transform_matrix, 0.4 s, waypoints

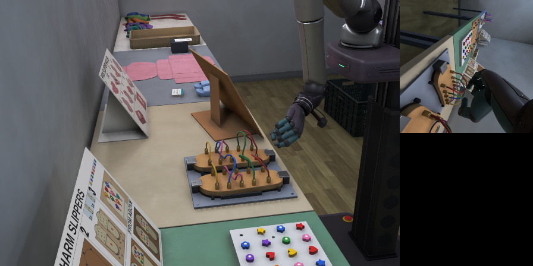R 433 251 121, 86 -2 -51, 2 100 1, 12, tips 17 27 106, 17 66 108, 6 43 74, -10 40 65, -22 39 59. Base. Camera 760 1369 689, -9 -90 -42, -99 12 -4
matrix: -0.513 0.023 0.858 0.433 0.017 1.000 -0.017 0.251 -0.858 0.005 -0.513 0.121; gripper: 0.012; thumb: 0.017 0.027 0.106; index: 0.017 0.066 0.108; middle: 0.006 0.043 0.074; ring: -0.010 0.040 0.065; little: -0.022 0.039 0.059
base: 0.000 0.000 0.000

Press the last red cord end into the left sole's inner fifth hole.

matrix: -0.729 0.361 0.582 0.423 0.280 0.933 -0.228 0.234 -0.625 -0.003 -0.780 0.174; index: 0.018 0.067 0.108; middle: 0.006 0.044 0.074; little: -0.022 0.039 0.060
